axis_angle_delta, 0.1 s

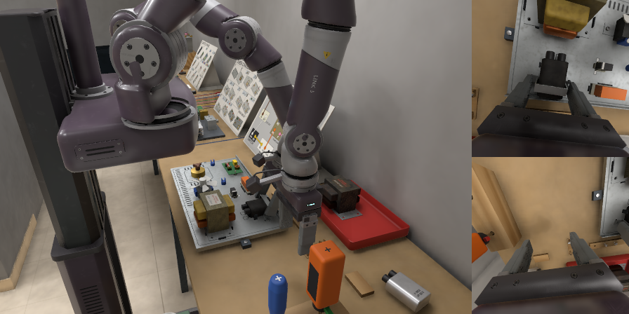R 293 -290 112, 0 0 -100, 1 100 0, 75. L 331 -53 30, -37 6 -93, 2 100 6, 70. Base. Camera 15 -768 568, 28 85 -45, 95 -32 -3

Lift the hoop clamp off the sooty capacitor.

left position: 0.0 0.0 0.0; rotation: 0.60 0.80 0.00 0.1; gripper: 3.0
base: 0.0 0.0 0.0
